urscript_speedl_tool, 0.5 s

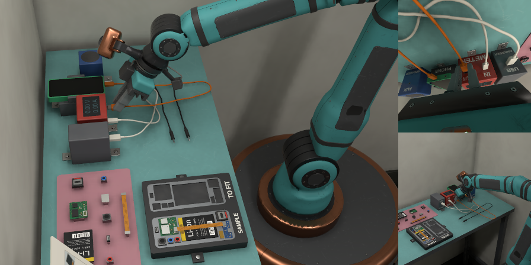R -153 925 1023, -54 84 -9, 16 0 -99, 15. Camera 1806, 3 70 71, 100 -5 0

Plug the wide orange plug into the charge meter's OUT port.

speedl(in_tool([-0.029, 0.000, 0.018, 0.00, -0.01, 0.00]), a=5)
rq_move(254)
